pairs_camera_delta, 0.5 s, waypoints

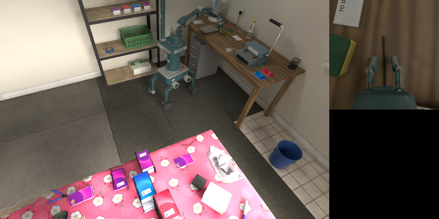R 764 -1020 2413, 33 90 27, -83 41 -37, 30. Base. Camera 1990, 1 -65 -76

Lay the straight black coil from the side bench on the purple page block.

position x=+2 y=+2 z=+6 rotation rx=+0.1 ry=+0.1 rz=-0.1 | base forward=+0 left=+0 turn_left=+0.0
